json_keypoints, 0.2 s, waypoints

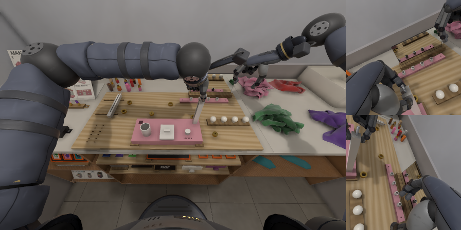R 559 -306 1034, 0 0 -100, 64 77 0, 54, tips 15 13 124, 23 82 126, 6 81 125, -10 41 66, -21 39 59. L 485 -115 1025, 5 -30 -95, -100 2 -6, 7, tips 16 -31 124, 15 -61 125, 7 -45 62, -10 -43 56, -22 -42 51. Base. Head 0 48. Camera 129 0 1307, 67 0 -74, 0 -100 0
{"right": {"points": [558.9, -306.3, 1154.0, 535.4, -334.1, 1033.8, 582.9, -277.5, 1034.2], "thumb": [14.9, 12.6, 124.2], "index": [23.4, 81.6, 125.6], "middle": [6.3, 81.3, 125.3], "ring": [-9.5, 40.6, 65.9], "little": [-21.2, 38.7, 59.3]}, "left": {"points": [479.2, -79.4, 1139.8, 471.5, -114.7, 1024.6, 498.7, -115.1, 1026.1], "thumb": [15.5, -30.8, 124.0], "index": [15.4, -61.2, 125.3], "middle": [6.6, -44.9, 62.4], "ring": [-10.0, -43.1, 55.6], "little": [-22.0, -41.9, 51.1]}, "base": [0.0, 0.0, 0.000], "head": [0.001, 0.837]}

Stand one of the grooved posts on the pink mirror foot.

{"right": {"points": [558.0, -306.9, 1154.6, 534.5, -334.7, 1034.5, 581.9, -278.2, 1034.8], "thumb": [15.0, 12.6, 124.2], "middle": [6.3, 81.7, 125.3], "ring": [-9.6, 40.7, 66.0], "little": [-21.5, 39.5, 58.5]}, "left": {"points": [483.7, -74.9, 1137.7, 479.1, -110.8, 1022.8, 499.1, -111.1, 1023.8], "thumb": [16.2, -39.2, 121.8], "index": [16.3, -52.7, 122.6], "middle": [6.5, -45.1, 63.1], "ring": [-10.1, -43.3, 55.4], "little": [-21.6, -42.0, 51.2]}, "base": [0.3, 0.0, 0.001]}
